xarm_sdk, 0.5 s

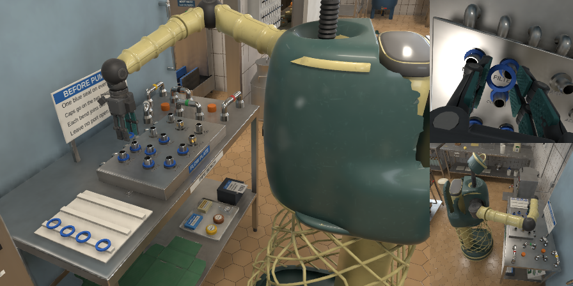R 709 -71 129, 0 1 -100, -19 -98 -1, 38. Base. Camera 51 925 750, 27 -81 -51, -96 -28 -6
arm.set_servo_cartesian([709.3, -71.1, 128.8, -179.7, 0.2, -11.0])
arm.set_gripper_position(290)
base.move(0.0, 0.0, 0.0)

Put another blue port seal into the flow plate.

arm.set_servo_cartesian([683.1, -189.3, 119.7, -180.1, 0.4, -11.0])
arm.set_gripper_position(264)
